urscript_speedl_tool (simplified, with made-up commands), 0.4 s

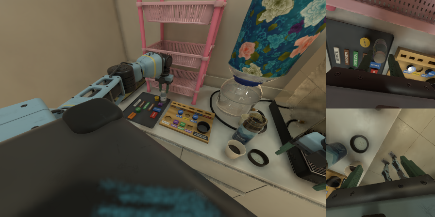R 443 387 128, 0 100 0, 30 0 -95, 100. L 5 437 656, -2 100 0, 91 2 -42, 41. Base. Head 39 43. Camera 548, 0 68 73, 100 0 0

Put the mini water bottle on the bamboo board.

right: speedl(in_tool([0.000, 0.000, 0.000, 0.00, 0.00, 0.00]), a=5)
right: rq_move(23)
left: speedl(in_tool([0.000, 0.000, 0.000, 0.00, 0.00, 0.00]), a=5)
left: rq_move(166)
set_base([0.000, 0.000, 0.000])
set_head([0.00, 0.00])
